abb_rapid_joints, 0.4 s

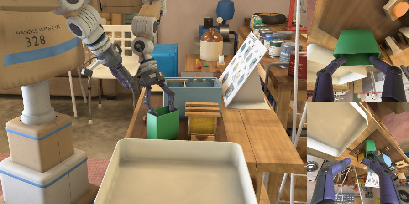R joints 111 27 -104 98 -50 10 16, 475 -73 265, 26 48 -84, -88 47 0, 27, tips 0 -26 145, 0 18 145. L joints 94 24 -108 103 -57 -25 55, 476 134 116, 45 -16 -88, 35 94 0, 58, tips 0 37 146, 0 -37 147. Torso joints 528. Base. Camera 1049 -942 608, -46 81 -35, 87 49 0
T_ROB_R: MoveAbsJ [111.1,27.2,-103.6,98.1,-50.4,10.0,16.1], vmax, fine, tool0;
T_ROB_R: g_MoveTo 27.2;
T_ROB_R: Set_thumb [0.0,-25.8,144.9];
T_ROB_R: Set_index [0.0,18.0,144.8];
T_ROB_L: MoveAbsJ [94.0,23.6,-108.3,103.2,-56.8,-25.1,54.6], vmax, fine, tool0;
T_ROB_L: g_MoveTo 57.8;
T_ROB_L: Set_thumb [0.0,37.5,146.0];
T_ROB_L: Set_index [0.0,-37.0,146.5];
Set_torso [527.8];
Set_base [0.0,0.0,0.0];

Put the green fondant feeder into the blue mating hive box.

T_ROB_R: MoveAbsJ [111.1,27.1,-103.6,98.0,-50.4,10.0,16.0], vmax, fine, tool0;
T_ROB_R: g_MoveTo 36.4;
T_ROB_R: Set_thumb [0.0,-26.2,145.4];
T_ROB_R: Set_index [0.0,26.1,146.5];
T_ROB_L: MoveAbsJ [94.0,23.6,-108.3,103.1,-56.8,-25.1,54.5], vmax, fine, tool0;
T_ROB_L: g_MoveTo 93.8;
T_ROB_L: Set_thumb [0.0,56.3,145.0];
T_ROB_L: Set_index [0.0,-55.2,145.6];
Set_base [0.0,0.1,0.0];
